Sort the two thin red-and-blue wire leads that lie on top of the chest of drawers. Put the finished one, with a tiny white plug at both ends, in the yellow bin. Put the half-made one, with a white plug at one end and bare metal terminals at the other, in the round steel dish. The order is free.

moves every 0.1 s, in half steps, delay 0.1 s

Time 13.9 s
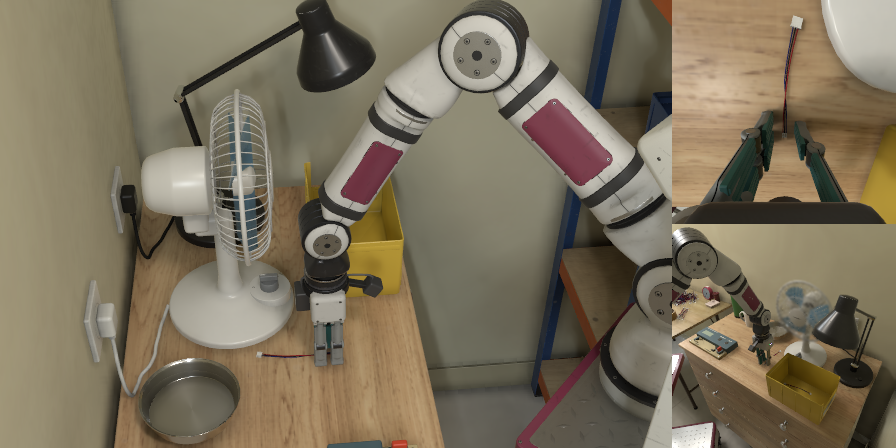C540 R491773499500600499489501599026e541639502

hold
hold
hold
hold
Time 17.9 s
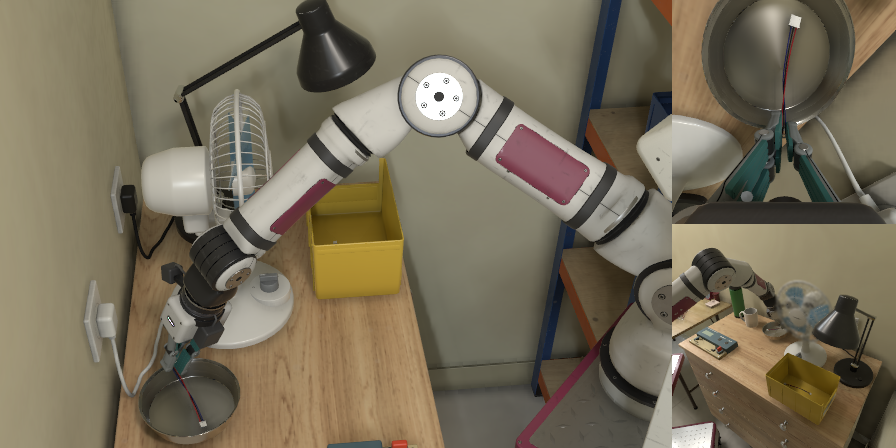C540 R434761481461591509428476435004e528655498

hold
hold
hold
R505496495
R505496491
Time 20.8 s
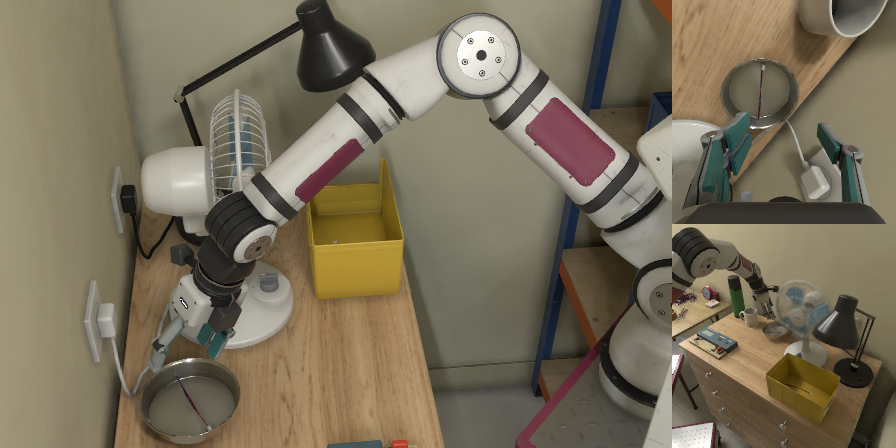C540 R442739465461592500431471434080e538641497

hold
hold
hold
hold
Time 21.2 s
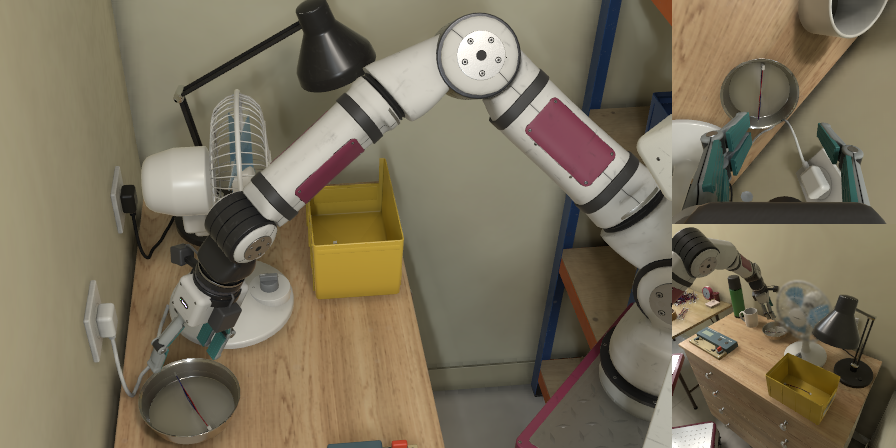C540 R442739465461592500431471434080e538641497

done
